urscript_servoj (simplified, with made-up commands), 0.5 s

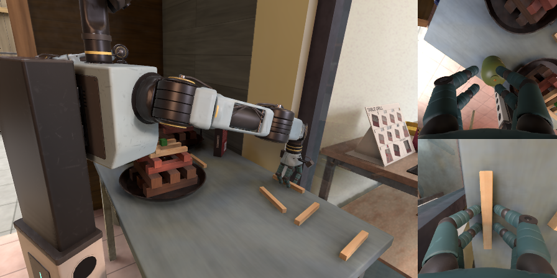R joints 73 41 -88 45 -93 75 27, 579 -406 864, 0 0 -100, -91 41 0, 20, tips 19 -18 131, 19 18 131, -19 18 131, -19 -18 131. L joints 112 80 -93 113 -79 105 -41, 401 362 1119, 0 0 -100, 26 -97 0, 27, tips 18 21 131, 19 -22 131, -19 -22 131, -19 22 131. Torso joints 740. Base. Camera -321 -558 1321, 81 49 -32, 53 -85 5
right: servoj([1.2781, 0.7190, -1.5338, 0.7772, -1.6159, 1.3083, 0.4779])
right: rq_move(209)
right: set_thumb([0.019, -0.018, 0.131])
right: set_index([0.019, 0.018, 0.131])
right: set_middle([-0.019, 0.018, 0.131])
right: set_ring([-0.019, -0.018, 0.131])
left: servoj([1.9475, 1.3976, -1.6295, 1.9656, -1.3875, 1.8312, -0.7159])
left: rq_move(192)
left: set_thumb([0.018, 0.021, 0.131])
left: set_index([0.019, -0.022, 0.131])
left: set_middle([-0.019, -0.022, 0.131])
left: set_ring([-0.019, 0.022, 0.131])
set_torso([0.740])
set_base([0.000, 0.000, 0.0000])

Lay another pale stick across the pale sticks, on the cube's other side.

right: servoj([1.2895, 0.7296, -1.5331, 0.7947, -1.6172, 1.3207, 0.4849])
right: rq_move(255)
right: set_thumb([0.019, 0.007, 0.120])
right: set_index([0.019, -0.017, 0.113])
right: set_middle([-0.019, -0.017, 0.113])
right: set_ring([-0.019, 0.017, 0.113])
left: set_middle([-0.019, -0.023, 0.131])
set_base([0.000, 0.000, 0.0001])
